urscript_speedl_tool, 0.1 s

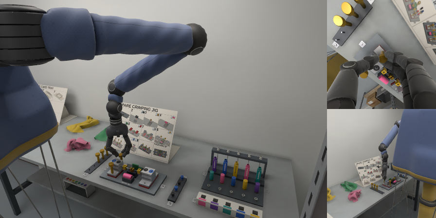R -250 642 959, 0 100 0, 95 0 31, 13, tips 0 -17 175, 15 18 177, -15 19 177. Base. Camera 1543, -1 38 92, 100 3 0

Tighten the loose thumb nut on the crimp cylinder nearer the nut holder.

speedl(in_tool([0.006, -0.003, 0.003, 0.04, -0.03, 1.85]), a=5)
rq_move(255)
set_thumb([0.000, 0.000, 0.000])
set_index([0.000, 0.000, 0.000])
set_middle([0.000, 0.012, 0.007])
set_base([0.000, 0.000, 0.00])
